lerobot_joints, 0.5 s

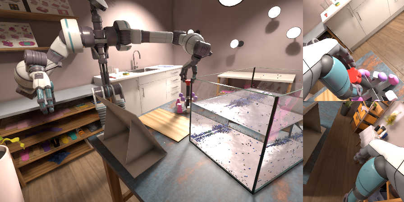R joints -2 44 14 140 38 -87 25, 447 -362 252, 0 0 -100, 100 0 0, 119, tips 21 -14 152, 30 130 154, 6 130 155. L joints 86 74 -90 97 103 -109 -149, 466 530 240, 0 -1 -100, 99 12 0, 52, tips 22 -22 153, 30 -94 155, 6 -94 155. Torso joints 554. Camera 1262 -199 470, -84 42 -34, 47 88 -7
{"right_j1.pos": -2.5, "right_j2.pos": 44.1, "right_j3.pos": 13.7, "right_j4.pos": 140.2, "right_j5.pos": 38.2, "right_j6.pos": -87.1, "right_j7.pos": 25.3, "right_grip.pos": 100, "right_thumb_x.pos": 21.3, "right_thumb_y.pos": -13.6, "right_thumb_z.pos": 151.9, "right_index_x.pos": 29.9, "right_index_y.pos": 129.6, "right_index_z.pos": 153.6, "right_middle_x.pos": 5.7, "right_middle_y.pos": 130.3, "right_middle_z.pos": 154.5, "left_j1.pos": 86.1, "left_j2.pos": 74.3, "left_j3.pos": -89.9, "left_j4.pos": 97.1, "left_j5.pos": 103.4, "left_j6.pos": -108.9, "left_j7.pos": -148.9, "left_grip.pos": 43, "left_thumb_x.pos": 22.0, "left_thumb_y.pos": -21.8, "left_thumb_z.pos": 153.1, "left_index_x.pos": 29.7, "left_index_y.pos": -93.5, "left_index_z.pos": 154.6, "left_middle_x.pos": 5.9, "left_middle_y.pos": -94.3, "left_middle_z.pos": 154.8, "t1.pos": 553.6}

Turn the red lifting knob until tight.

{"right_j1.pos": -2.5, "right_j2.pos": 44.1, "right_j3.pos": 13.7, "right_j4.pos": 140.3, "right_j5.pos": 38.1, "right_j6.pos": -87.2, "right_j7.pos": 25.3, "right_grip.pos": 100, "right_thumb_x.pos": 21.2, "right_thumb_y.pos": -13.5, "right_thumb_z.pos": 151.9, "right_index_x.pos": 30.0, "right_index_y.pos": 129.5, "right_index_z.pos": 153.6, "right_middle_x.pos": 5.7, "right_middle_y.pos": 130.2, "right_middle_z.pos": 154.5, "left_j1.pos": 84.4, "left_j2.pos": 76.2, "left_j3.pos": -88.1, "left_j4.pos": 94.8, "left_j5.pos": 111.0, "left_j6.pos": -103.5, "left_j7.pos": -135.7, "left_grip.pos": 48, "left_thumb_x.pos": 21.5, "left_thumb_y.pos": -19.4, "left_thumb_z.pos": 153.1, "left_index_x.pos": 29.7, "left_index_y.pos": -97.2, "left_index_z.pos": 154.6, "left_middle_x.pos": 5.9, "left_middle_y.pos": -97.5, "left_middle_z.pos": 154.7, "t1.pos": 553.5}
